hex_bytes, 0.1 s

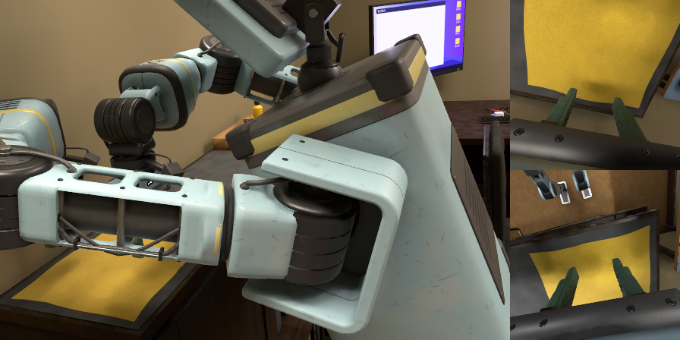R -214 354 709, 0 100 1, -36 0 -93, 55. L -387 355 776, 0 100 0, -35 0 -94, 57. Base. Camera 429, -3 33 94, 100 10 0

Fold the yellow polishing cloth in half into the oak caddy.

7FE7FA8208008008008107FE7FD8228008008007B4800800800
